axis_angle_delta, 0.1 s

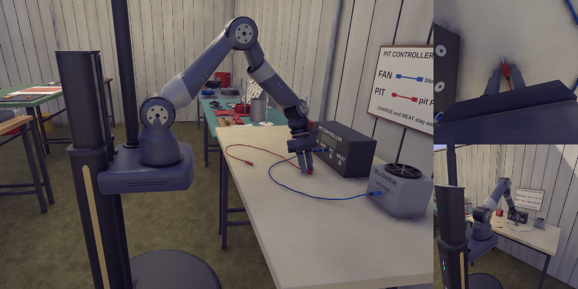R 592 -40 15, 17 -33 -93, -89 -45 0, 26. Base. Camera 156 -885 438, 11 93 -35, 99 -11 1

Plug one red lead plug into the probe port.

position: 0.0 0.0 -0.3; rotation: 0.55 -0.83 -0.09 0.1; gripper: 2.7
